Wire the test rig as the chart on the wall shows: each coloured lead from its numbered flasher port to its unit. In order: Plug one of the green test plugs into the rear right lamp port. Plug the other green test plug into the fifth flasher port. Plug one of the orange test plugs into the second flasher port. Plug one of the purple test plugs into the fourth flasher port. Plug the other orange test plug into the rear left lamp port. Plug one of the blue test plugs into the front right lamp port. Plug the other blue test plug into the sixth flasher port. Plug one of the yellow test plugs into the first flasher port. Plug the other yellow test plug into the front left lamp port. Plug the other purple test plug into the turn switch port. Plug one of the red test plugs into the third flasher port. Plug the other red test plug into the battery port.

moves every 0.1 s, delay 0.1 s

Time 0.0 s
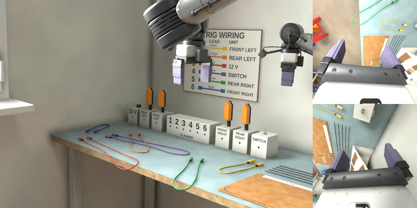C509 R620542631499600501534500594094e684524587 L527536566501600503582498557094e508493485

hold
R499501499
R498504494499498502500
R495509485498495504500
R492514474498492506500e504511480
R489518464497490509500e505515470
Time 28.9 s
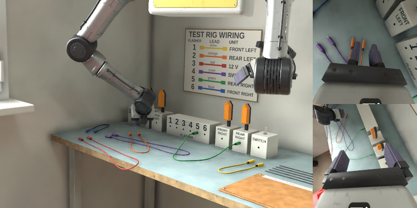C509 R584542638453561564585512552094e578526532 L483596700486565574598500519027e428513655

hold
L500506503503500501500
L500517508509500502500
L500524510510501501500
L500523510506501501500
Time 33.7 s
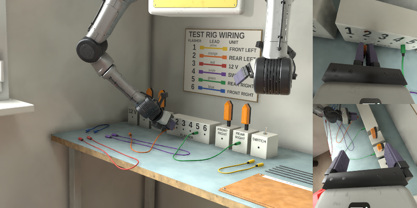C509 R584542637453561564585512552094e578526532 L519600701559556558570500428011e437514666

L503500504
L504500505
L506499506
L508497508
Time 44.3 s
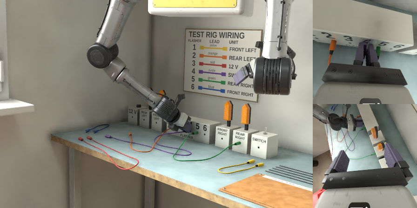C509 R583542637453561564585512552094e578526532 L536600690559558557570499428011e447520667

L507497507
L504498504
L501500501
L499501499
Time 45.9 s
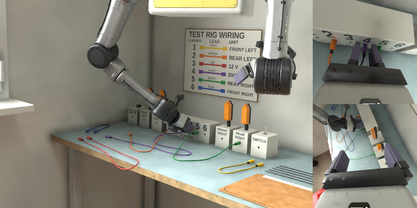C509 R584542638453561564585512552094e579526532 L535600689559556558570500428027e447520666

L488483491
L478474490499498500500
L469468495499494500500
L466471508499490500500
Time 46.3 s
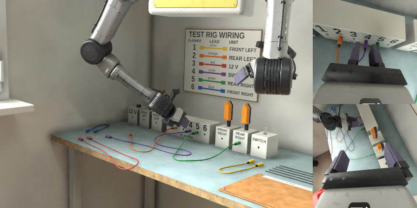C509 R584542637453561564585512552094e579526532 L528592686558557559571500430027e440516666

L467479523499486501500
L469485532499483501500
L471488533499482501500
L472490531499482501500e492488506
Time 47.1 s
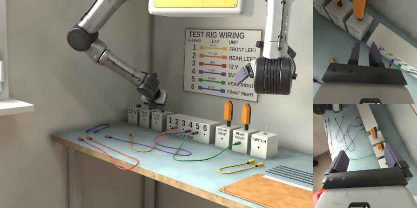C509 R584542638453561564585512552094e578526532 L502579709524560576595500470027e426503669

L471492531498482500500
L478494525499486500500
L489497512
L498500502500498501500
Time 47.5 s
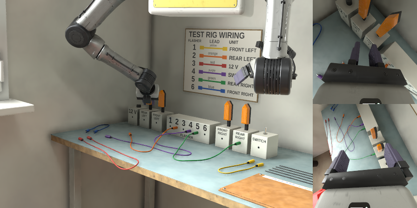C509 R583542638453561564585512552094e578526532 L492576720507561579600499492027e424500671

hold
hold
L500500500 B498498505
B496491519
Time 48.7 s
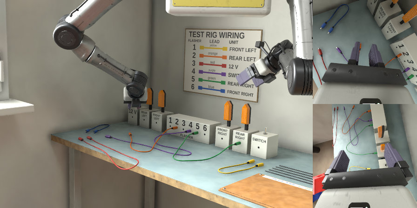C509 R583542635440561552571512569094e602526531 L476577695488562578599500515027e421500633

hold
L500501499
hold
hold
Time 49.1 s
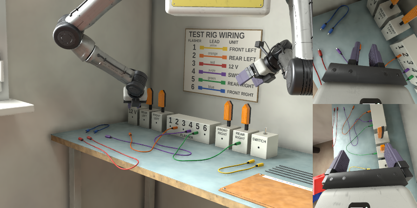C509 R583542636440561552571512569094e601526532 L476576696489562578599500514027e420500634

hold
R500501500 L500501500
R500506500e500506500 L500506500e500506500
R500513500e500514500 L500513500e500514500
R500521500e500520500 L500521499e500521500
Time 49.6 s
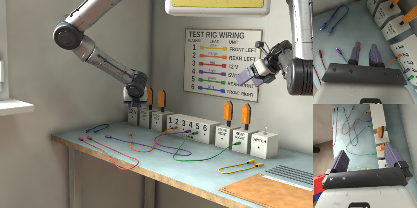C509 R583543636440561552571511569094e601526532 L476577696489562578599500514027e421501633

R500525500e500521499 L500525500e501523500
R500525500e500521499 L500525500e502524500
R500523500e500521499 L500523500e501522500
R500518500e500521500 L500518500e499520500
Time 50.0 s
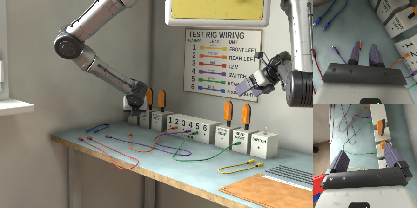C509 R583553636440561552571512569094e601535531 L476587696489562578599500514027e421510633

R500510500e500518501 L500510500e498514500
L500503500
hold
hold
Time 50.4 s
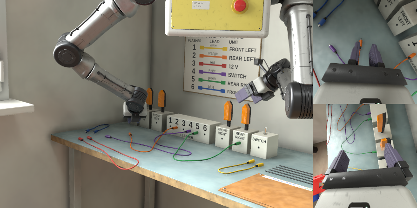C509 R583558636440561552571512569094e601542532 L476593696489562578599500514027e420516633

hold
L499502501
L496511505503498500500
L494521510505497501500
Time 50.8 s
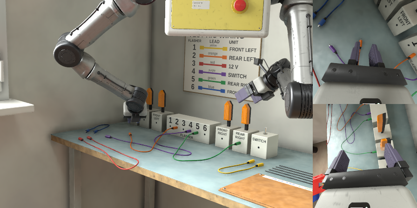C509 R583558636440561552571512569094e601542532 L476593696489562578599500514027e421516633

L494527512504497501500
L494526513503498500500
L495522511502499500500
L497517507
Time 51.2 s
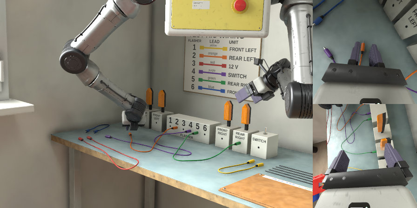C509 R583558636440561552571512569094e601542532 L473603701485557581598500518027e426523634

L499512505
L499509504
hold
hold
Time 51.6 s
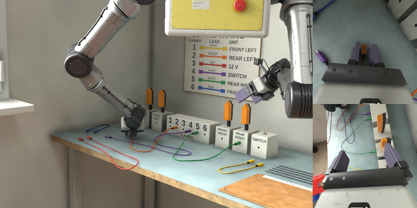C509 R583558636440561552571512569094e601542532 L472608704485556581598500518027e430526634

L500500500
hold
L500500500500500500473
hold
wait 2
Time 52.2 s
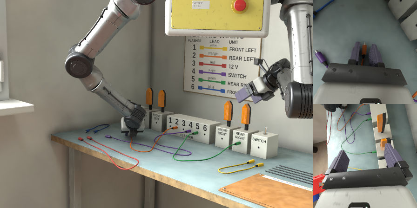C509 R583558636440561552571512569094e601542532 L472609704485556581598500518027e430526634

hold
hold
L500498500
L500489500
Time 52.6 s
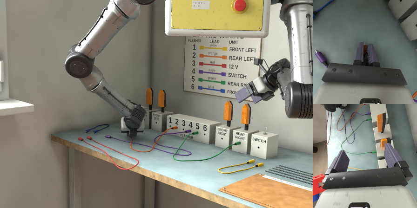C509 R583558636440561552571512569094e601542532 L472609704485556581598500518011e430526634

L500476501
L499462504500502500500
L499455508500505500500
L499465514500511500500
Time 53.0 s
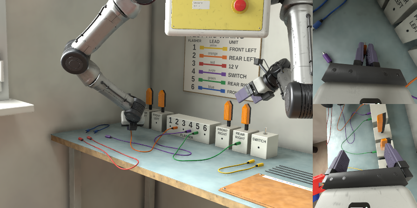C509 R583558636440561552571512569094e601542532 L472599704486556581598500517011e425521634

L499481519500517500500
L500493520501519500500
L500498518500520500500
L500501516500520500500
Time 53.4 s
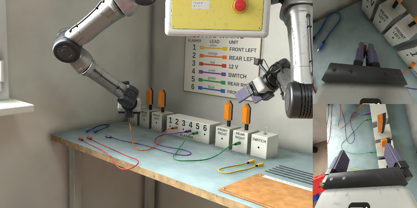C509 R583558636440561552571512569094e601542532 L472589711503556583600500496011e419512637

L499501516500519500500
L500501516500519499500
L500500515500519499500
L500500514500518500500
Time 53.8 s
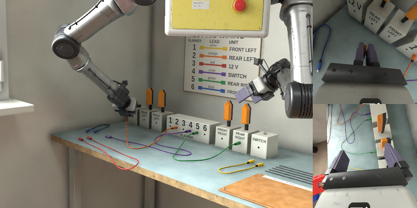C509 R583558636440561552571512569094e601542532 L472589718527556579595500468011e418509638

L501500513500516500500
L502501512500514500500
L500503511500512501500e515532480
L499504510500511501500e519533483
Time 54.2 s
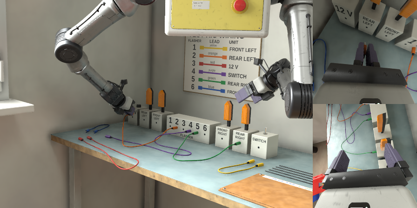C509 R583558636440561552571512569094e601542532 L472589724545556570584500446011e420514635

L500504510500510500500e519526492
L507509518500510499500e527523508
L516519526500510500500e541524523
L521522526500507500500
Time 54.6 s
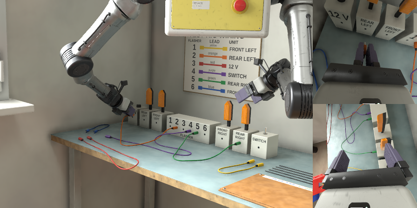C509 R583558636440561552571512569094e601542532 L472592729555556561574500433011e429526632

L519518519
L510511510
L503504504
hold
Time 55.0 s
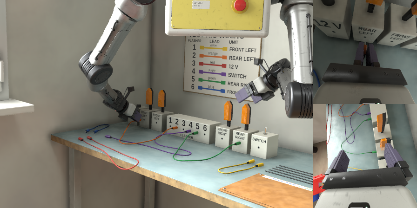C509 R583558636440561552571512569094e601542532 L480600738559556558570500429011e444532641

hold
L503501503
L506501506500501500500
L508500507
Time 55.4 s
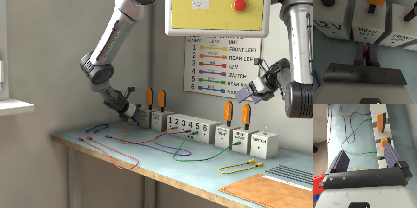C509 R583558636440561552571512569094e601542532 L481600739559556558570500429011e444532642

L506500506
L504500504
L504499504
L506498506
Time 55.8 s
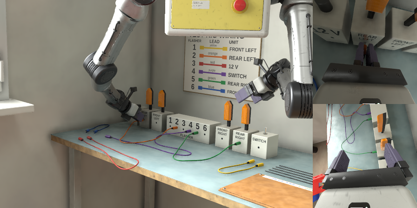C509 R583558636440561552571512569094e601542532 L483600741559556557570500428011e447533644

L508497507
L510497509
L511496510
L511496510
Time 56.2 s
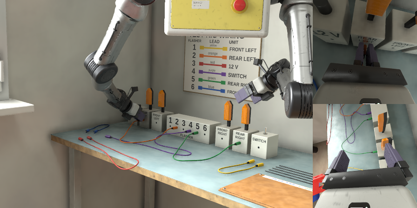C509 R583558635440561552571512569094e601542532 L483600742559558557570500428011e448532646

hold
hold
L507496506
L505498504
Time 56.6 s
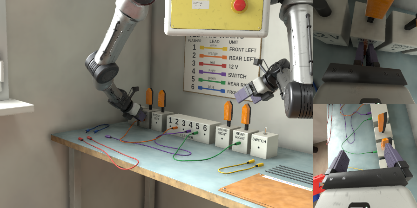C509 R583558635440561552571512569094e601542532 L484600743559558557570500428011e449532647

L502499501
L500500499
L499500498501500499500
L499501498
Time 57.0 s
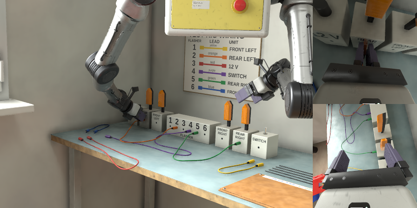C509 R583558636440561552571512569094e601542532 L484600742559556558570500428011e448532646

hold
hold
L498501498500500500516
hold
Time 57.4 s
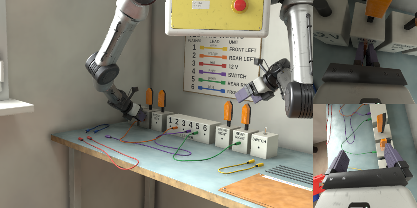C509 R583558636440561552571512569094e601542532 L484600742559556558570500428011e449533646

hold
hold
hold
hold
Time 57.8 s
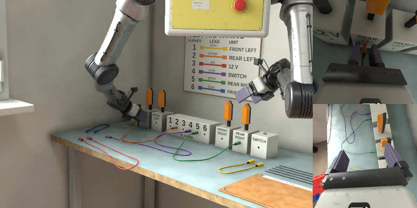C509 R583558636440561552571512569094e601542532 L483601742559556558570500428027e448533645

L496493496
L487483489
L475476482498499502500
L467475478494497505500
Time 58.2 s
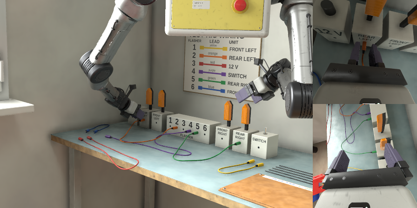C509 R583558636440561552571512569094e601542532 L480596739559556558570500429027e443531642

L465482479490494509500
L465494483486492512500
L466502486484490513500
L465504487481489515500
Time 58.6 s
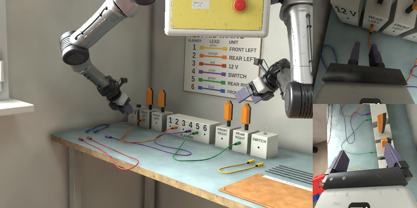C509 R583558636440561552571512569094e601542532 L467590731547570554575500434027e424515640

L462505486478487516500
L461505486476486516500
L462505485475486515500
L462505484474486514500
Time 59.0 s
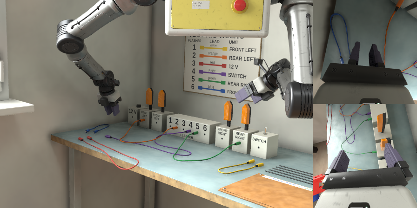C509 R583558636440561552571512569094e601542532 L449592724518593531587500451027e419505645

L462507484474486512500
L469513487479489509500
L480519490484492506500
L491516494
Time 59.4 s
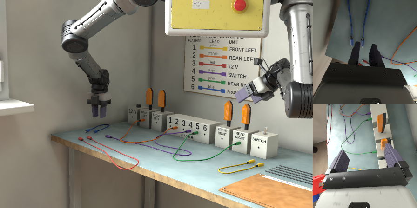C509 R583558636440561552571512569094e601542532 L435597718500600501594501467027e422504650

L498507498497499500500
hold
hold
hold
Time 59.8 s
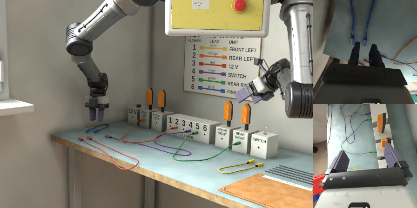C509 R583558636440561552571512569094e601542532 L433599717499600495595500469027e426507652

hold
L501500501
hold
hold
hold
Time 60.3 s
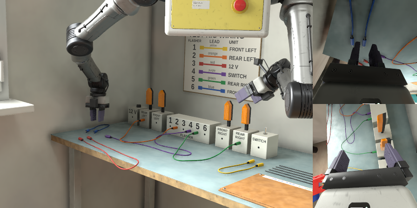C509 R583558636440561552571512569094e601542532 L434600717499600495595500469027e426507652

L500512499500498501500
L500524498500497501500
L501527498
L500522499
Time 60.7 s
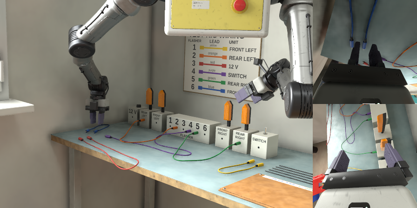C509 R583558636440561552571512569094e601542532 L434604717498600495596500471027e429510653

L499515500
L499511500
L500506500
hold
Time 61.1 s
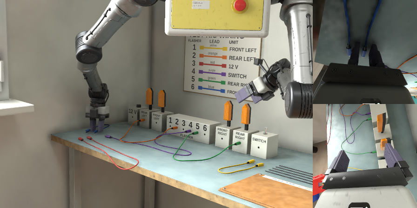C509 R583558636440561552571512569094e601542532 L433612717498600495596500472027e435515655

hold
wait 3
L499499500
hold
hold
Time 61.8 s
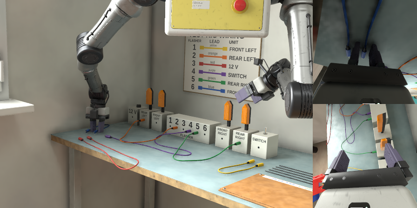C509 R583558636440561552571512569094e601542532 L434612717498600495596500472027e435515655

hold
L500500500499500500473
hold
L500500500500500500500
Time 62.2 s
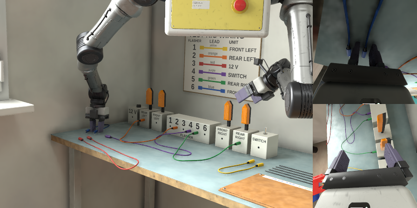C509 R583558636440561552571512569094e601542532 L433612717498600494596500472026e435515655

hold
hold
hold
L500499500
L500489500
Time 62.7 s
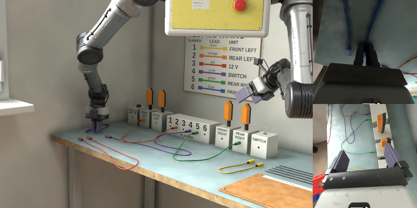C509 R583558636440561552571512569094e601542532 L433612717498600495596500472011e435515655

L500476500
L499462501
L500453500
L501447500
